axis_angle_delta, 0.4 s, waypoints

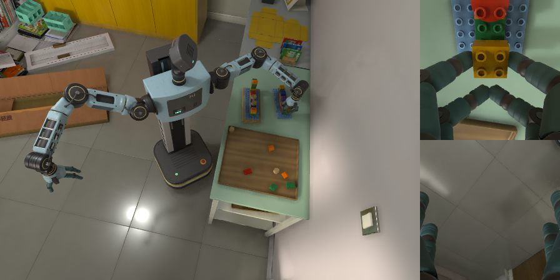R 215 -670 229, 0 0 -100, 0 100 0, 112, tips 19 -66 131, 19 66 131, -19 66 131, -19 -66 131. L 294 643 79, 0 0 -100, 46 89 0, 26, tips 19 21 130, 19 -21 131, -19 -7 127, -19 6 127. Base. Camera 844 -306 1358, -40 27 -88, 47 88 5

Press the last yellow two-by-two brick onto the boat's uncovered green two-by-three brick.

right position: 0.0 0.0 0.0
left position: 0.0 0.0 -0.4; rotation: -0.01 0.07 1.00 0.5; gripper: 1.1; thumb: 0.0 -1.3 -0.4; index: 0.0 2.2 -0.9; middle: 0.0 0.7 -0.3; ring: 0.0 -0.7 -0.3
base: 0.0 0.0 0.0
